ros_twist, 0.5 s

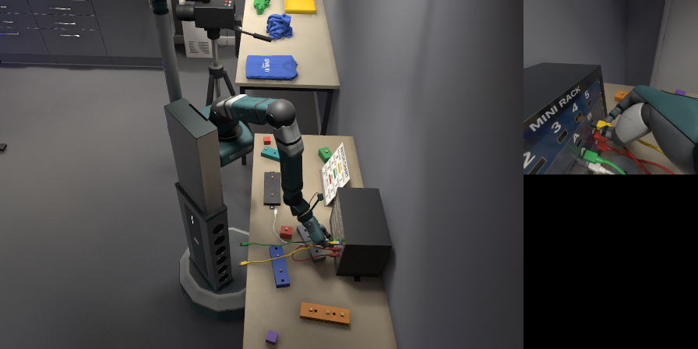R 146 -575 141, 56 -42 -72, -63 -78 -3, 1, tips 15 35 123, 16 57 125, 7 45 63. Base. Camera -614 -1062 1423, 44 53 -73, 78 -62 2

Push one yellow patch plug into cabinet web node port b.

twist: {linear: {x: 0.004, y: -0.010, z: 0.000}, angular: {x: 0.00, y: -0.01, z: 0.01}}
gripper: {position: 0.000}
thumb: {thumb_x: 0.000, thumb_y: 0.000, thumb_z: 0.000}
index: {index_x: 0.000, index_y: 0.000, index_z: 0.000}
middle: {middle_x: 0.000, middle_y: 0.000, middle_z: 0.000}
cmd_vel: {linear: {x: 0.000, y: 0.000}, angular: {z: 0.000}}
